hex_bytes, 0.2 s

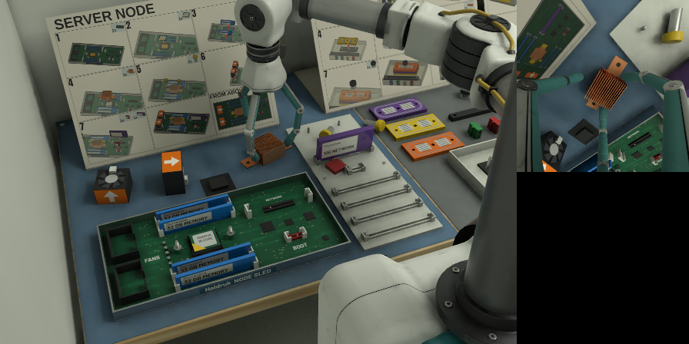R -2 706 883, 0 100 0, 59 0 -81, 76, tips 0 -44 199, 38 22 200, -39 22 200. Camera 1575, -1 66 75, 100 2 0

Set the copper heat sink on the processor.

7F680180680080080092F8008208007DE7EC7F98227EC7F9
